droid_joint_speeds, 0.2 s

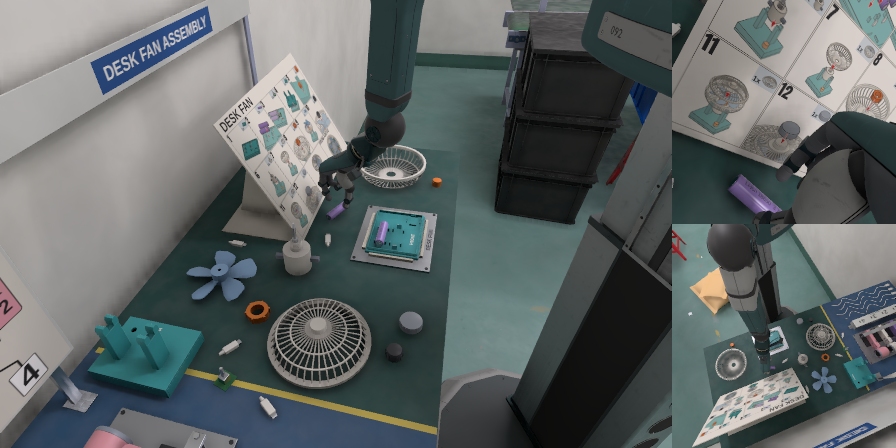R joints 55 87 89 -33 -2, 366 -414 42, -1 -1 -100, 59 -81 0, 20, tips 15 22 124, 16 72 126, 6 43 74. Torso joints 939. Base. Camera 543 352 608, -17 -76 -63, -97 25 -4

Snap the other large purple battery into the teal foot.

[0.00, 0.08, -0.08, 0.01, 0.00, 0.79, 0.000, 0.000, 0.000, 0.000, 0.000, 0.000, 0.000, 0.000, 0.000, 0.000, 0.000, 0.000, 0.00]
